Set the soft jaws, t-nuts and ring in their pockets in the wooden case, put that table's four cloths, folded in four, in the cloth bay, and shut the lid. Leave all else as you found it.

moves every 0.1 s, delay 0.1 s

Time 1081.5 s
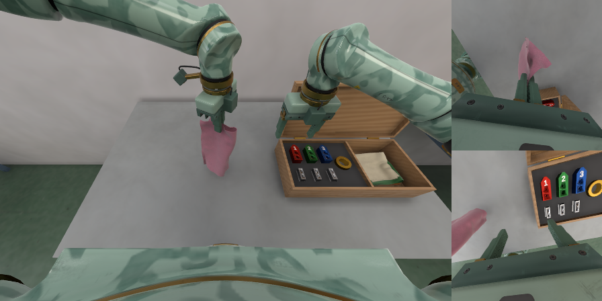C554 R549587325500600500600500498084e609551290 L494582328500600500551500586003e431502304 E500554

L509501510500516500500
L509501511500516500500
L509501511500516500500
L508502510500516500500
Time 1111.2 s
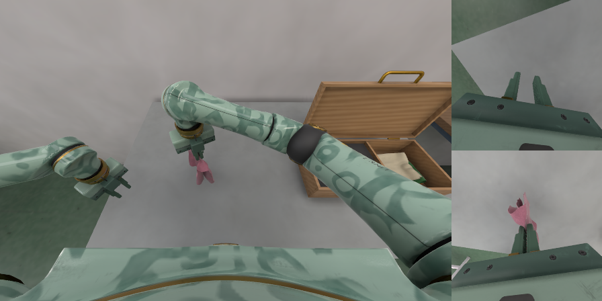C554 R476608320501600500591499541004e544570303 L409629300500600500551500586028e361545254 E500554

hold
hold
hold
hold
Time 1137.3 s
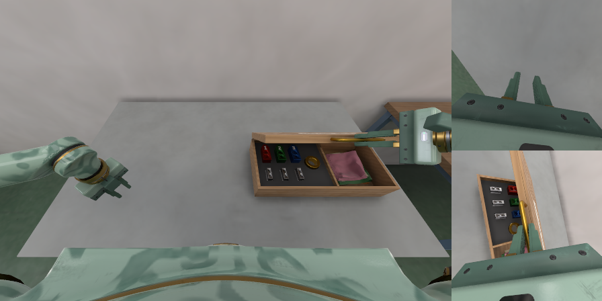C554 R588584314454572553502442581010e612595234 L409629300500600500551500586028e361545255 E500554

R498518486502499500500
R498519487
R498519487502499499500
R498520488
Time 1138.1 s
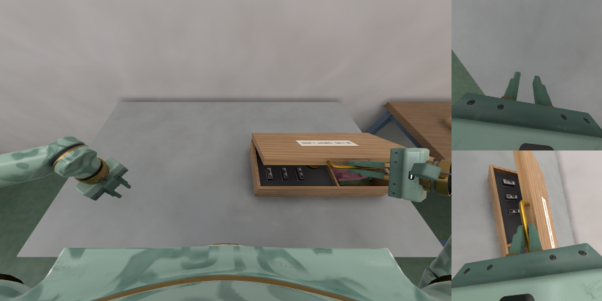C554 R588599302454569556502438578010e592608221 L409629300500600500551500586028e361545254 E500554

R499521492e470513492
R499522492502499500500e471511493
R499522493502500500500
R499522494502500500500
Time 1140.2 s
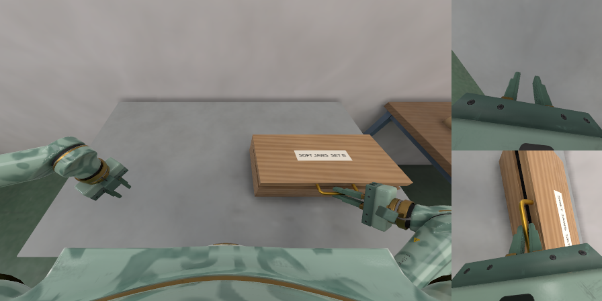C554 R588625294454564561501432573010e561616219 L409629300500600500551500586028e361545255 E500554

R500507500501500499500
R500506500
R500506500
R500505500
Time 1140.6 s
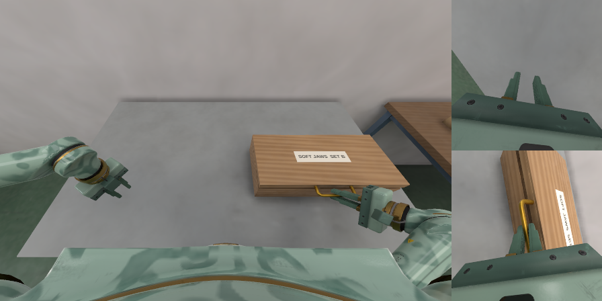C554 R588628294454564561501431572010e558616220 L409629300500600500551500586028e361545254 E500554

R500504500
R500503501501500500500
R500503501
R501503501
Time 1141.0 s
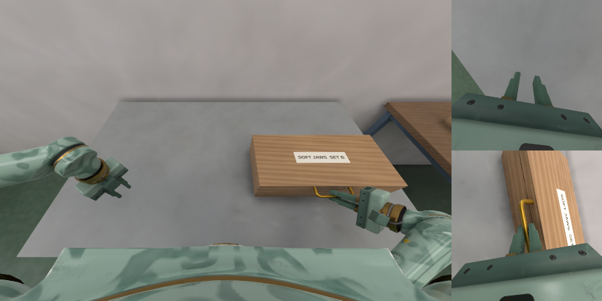C554 R588630294454563562501431572010e557616220 L409629300500600500551500586028e361545255 E500554

R501503500
hold
hold
hold
R500503500499500499513
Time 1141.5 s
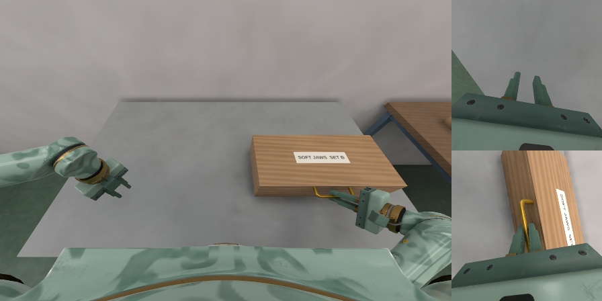C554 R588630294454563563501430571010e557616221 L409629300500600500551500586028e362545255 E500554

hold
hold
R500500500
hold
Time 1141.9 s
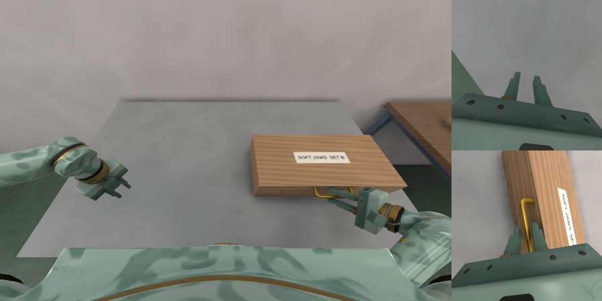C554 R587630294454564562501431572023e556616221 L409629300500600500551500586028e361545254 E500554

hold
hold
R502498498e502501501
R503496496e504500498
R504493494e508499494
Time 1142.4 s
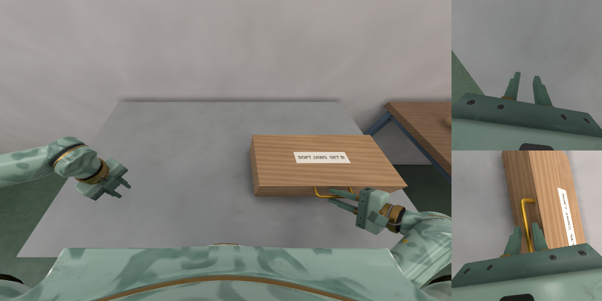C554 R588629293454564562501431572023e557616220 L409629300500600500551500586028e361545254 E500554

R505492492e510498491
R507491491e512498490
R507490491500499501507e513497489
R508489489e514496487
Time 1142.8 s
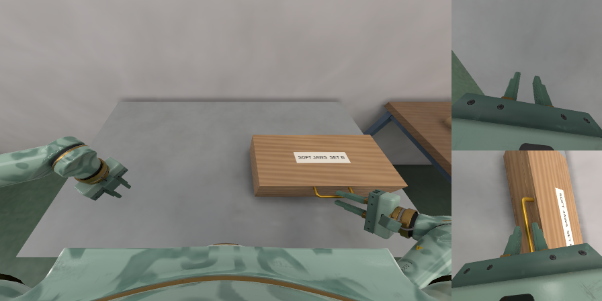C554 R590626290454564562501431572025e560616217 L409629300500600500551500586028e361545254 E500554

R509488488500500500516e514495485
R510487487
R510486486500500500515
R510486486
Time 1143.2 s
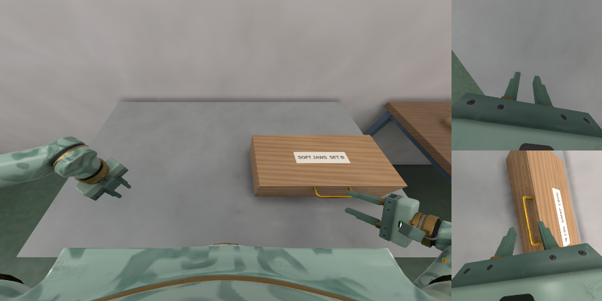C554 R594621285454564562501431572059e566614211 L409629300500600500551500586028e361545254 E500554

R510485486501500500513
R510487487
R509489488500499501506
R507490490
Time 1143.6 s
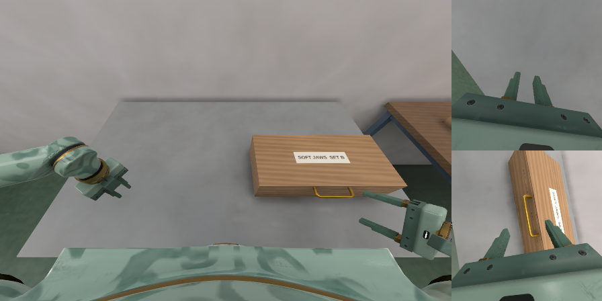C554 R599615279454563562501430572080e574609203 L409629300500600500551500586028e361545254 E500554

R506492492
R503495496
R501498499
hold
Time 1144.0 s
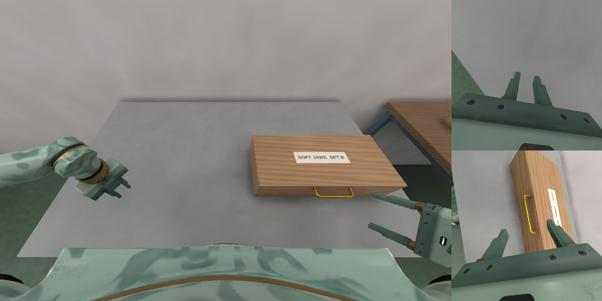C554 R600612277453563562501430572080e576608200 L409629300500600500551500586028e361545254 E500554

hold
hold
hold
hold
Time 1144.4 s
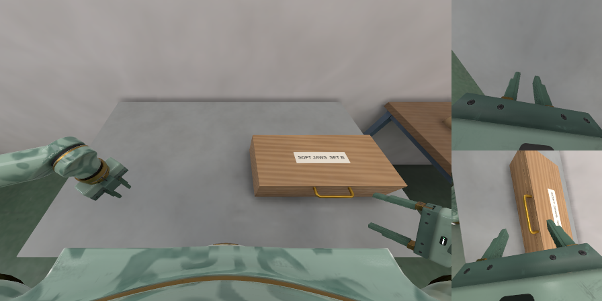C554 R600613277453563562501430572080e576608200 L409629300500600500551500586028e361545254 E500554

hold
hold
hold
hold
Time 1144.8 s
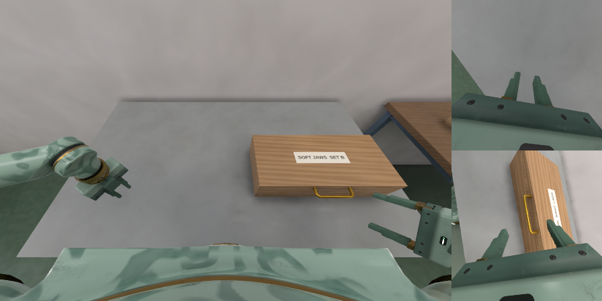C554 R600613277453563562501430572080e576608200 L409629300500600500551500586028e361545254 E500554

done
